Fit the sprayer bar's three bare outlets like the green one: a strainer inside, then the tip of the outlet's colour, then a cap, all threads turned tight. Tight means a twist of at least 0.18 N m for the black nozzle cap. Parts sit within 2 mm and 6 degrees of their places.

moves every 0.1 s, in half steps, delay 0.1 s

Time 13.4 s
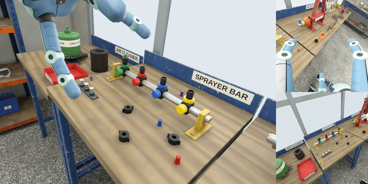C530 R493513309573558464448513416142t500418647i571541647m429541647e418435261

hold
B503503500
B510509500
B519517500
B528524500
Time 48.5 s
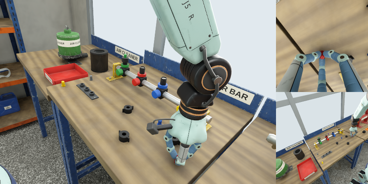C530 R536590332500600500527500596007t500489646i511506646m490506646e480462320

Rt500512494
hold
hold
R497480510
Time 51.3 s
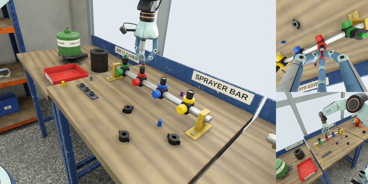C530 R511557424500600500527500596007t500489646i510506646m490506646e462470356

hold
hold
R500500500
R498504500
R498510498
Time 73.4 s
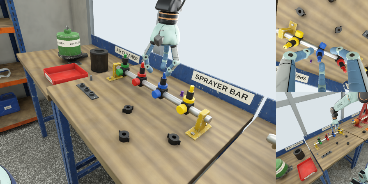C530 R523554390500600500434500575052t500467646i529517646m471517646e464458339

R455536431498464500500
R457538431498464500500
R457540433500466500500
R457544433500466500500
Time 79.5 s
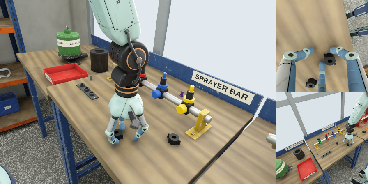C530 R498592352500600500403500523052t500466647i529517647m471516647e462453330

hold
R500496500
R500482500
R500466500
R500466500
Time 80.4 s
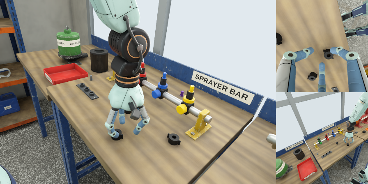C530 R498585352500600500403500523052t500466647i529517647m471517647e458449327

R500500500
hold
hold
R480488504500470500500
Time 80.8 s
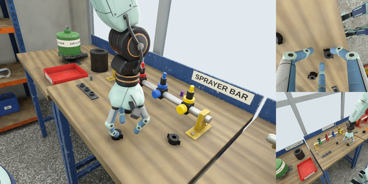C530 R498584352500600500403500523052t500466647i529517647m471517647e457449326

R465478509500444500500
R468490506500448500500
R482510503500468502500
R494516502500486502500
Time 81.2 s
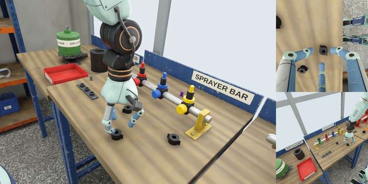C530 R493582353501600500400501494052t500466647i529517647m471517647e453446325

R500510502500496500500
hold
hold
R502520500i499499500m501500500
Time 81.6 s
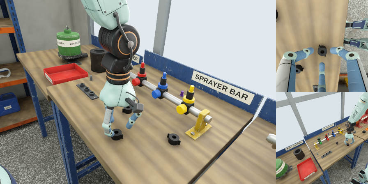C530 R492584353500600500401500487052t500466647i529517647m471517647e454447327

R502540500t500506499i492495498m508496498
R502538500t500503500i498499500m502499500
R502524500t500508498i490494497m510494497
R500512498t500499501i502501501m498501501
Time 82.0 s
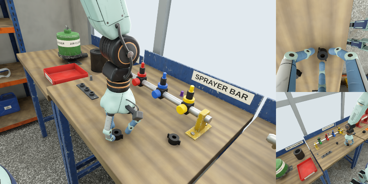C530 R492590353500600500401500487043t500470646i525514646m475515646e459451330

Rt500498501
Rt500497501
Rt500505500i496498500m504498500
Rm504497500
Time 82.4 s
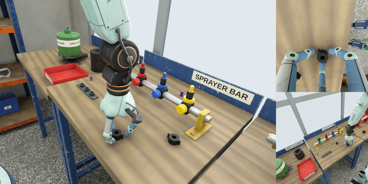C530 R492592353500600500401500487045t500469647i526515647m474515647e460451330

Rt500505500m504497500
Rt500505500i496498500m504497500
Rt500505500i496498500m504498500
Rt500505500i496498500m505498500
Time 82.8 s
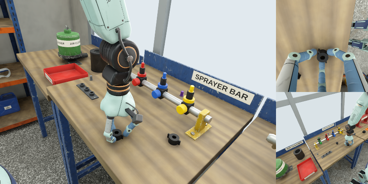C530 R492592353500600500401500487033t500476647i521512646m478512647e460451330

Rt500505500i500500499m501500500
Rt500504498i494496497m507496497
Rt500512494i483490491m517490491
Rt500519490i474485485m526485484
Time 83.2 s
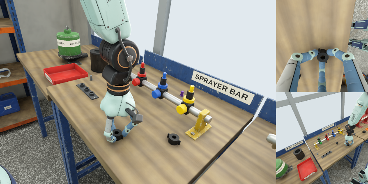C530 R492592353500600500401500487029t500480647i520512646m480512647e460451330

Rt500520489i473485483m527485483
Ri473486484
Rt500519490
hold
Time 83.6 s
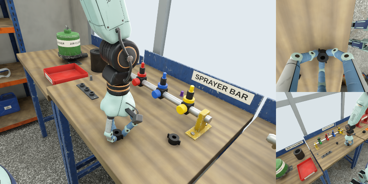C530 R492592353500600500401500487025t500482645i519510646m481510646e460451330

Rm527487484
R502496502
R510476505502498500500
R523454510502496500500
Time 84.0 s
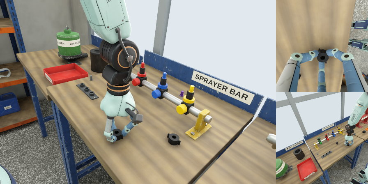C530 R493591353500600500401500487025t500482645i519511646m481510646e460451330

R546440519500496500500
R566438529498494500500
R579436536500492500500
R583440538500492500500t500518491m528488484
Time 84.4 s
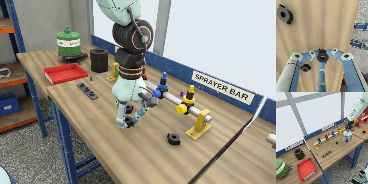C530 R502579357500600500401500484025t500482645i519511646m481510646e457449327

R585442538500494500500
R587442538500494500500
R589446537500492500500
R591448539500492500500
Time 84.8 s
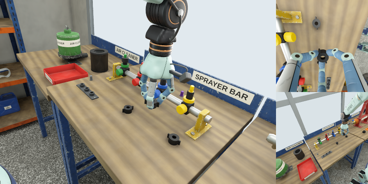C530 R520566365500600500402500479025t500482645i519511646m481510646e461451328

R591450541500492500500
R589456539502494498500
R585468538502494498500
R577482534
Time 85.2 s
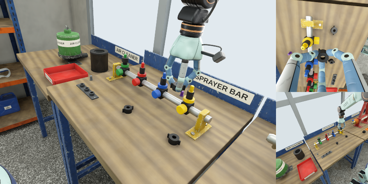C530 R540555373499600500404499473025t500482645i519511646m481511646e471459332

R548504522500498498500
R519518509
R502516502
R500510500
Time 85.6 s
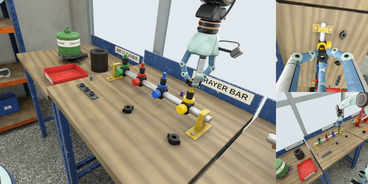C530 R551555378500600500404500471025t500482645i519511646m481511646e478468336

R500504500
Ri472487483m528488483
hold
hold
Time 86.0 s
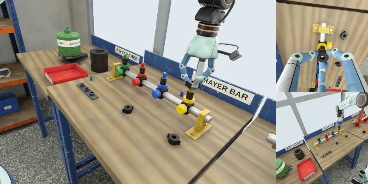C530 R551557378500600500404500471025t500482645i519511646m481511646e478468336

R500502500
R502506502
R502510504
R500512504
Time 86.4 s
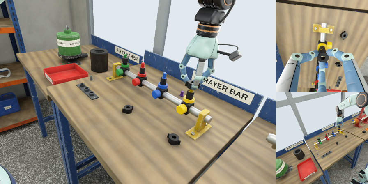C530 R551557378500600500404500471025t500482645i519511646m481511646e479468336

R500512502
R500512500
R500512498
R500512500
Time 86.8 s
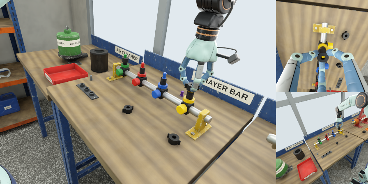C530 R551560379500600500404500471025t500482645i519511646m481511646e479469337

R500512500
R500510500
R500510500
R500512500t500517491i472487484m529489483
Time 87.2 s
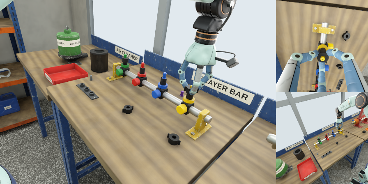C530 R551562379500600500404500471025t500482645i519511646m481511646e480470337

R500512500
R500500500
hold
hold
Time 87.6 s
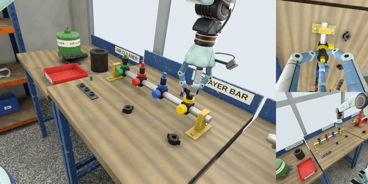C530 R551563378500600500404500471025t500482645i519511646m481511646e480470337

hold
hold
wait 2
R500502500500530500500
R500502500500574500500
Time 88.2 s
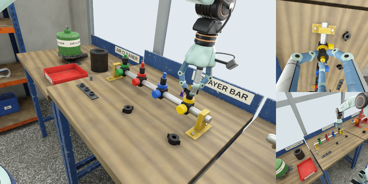C530 R551563379500600500404500474025t500482645i519511646m482511646e480470337

R500502500500600500500
R500502502502606500500t500516492i470491483m527486483
R498502502502604500500
R498502502500606500500
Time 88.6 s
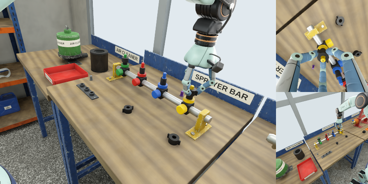C530 R551563378500600501410500544025t500482645i521509646m484513646e480470337

R500502504500606500500i469493483m525485484
R500502504500606500500
R500502504500606500500
R500502506500606500500
